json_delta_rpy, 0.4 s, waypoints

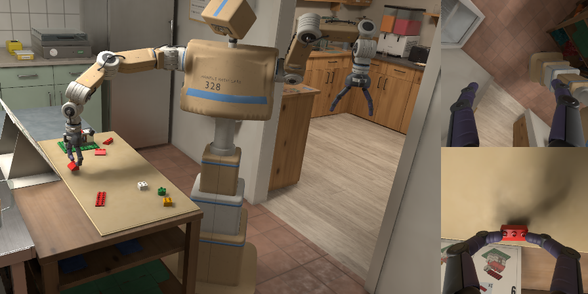R 404 -572 51, 1 -1 -100, 70 71 0, 35, tips 0 -27 130, 0 25 130. L 300 501 383, 0 0 -100, 0 -100 0, 126, tips 0 75 146, 0 -74 147. Base. Camera 1901 126 831, -92 -7 -38, -11 99 9

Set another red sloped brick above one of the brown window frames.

{"right": {"position": {"x": -29.4, "y": 15.9, "z": 35.8}, "rotation": {"roll": 0.5, "pitch": 0.2, "yaw": 33.6}, "grip": 0.16, "thumb": {"thumb_x": 0.0, "thumb_y": 6.4, "thumb_z": -2.4}, "index": {"index_x": 0.0, "index_y": -10.5, "index_z": -3.8}}, "left": {"position": {"x": -0.5, "y": -0.4, "z": 0.3}}, "base": {"forward": 0.0, "left": 0.1, "turn_left": 0.0}}
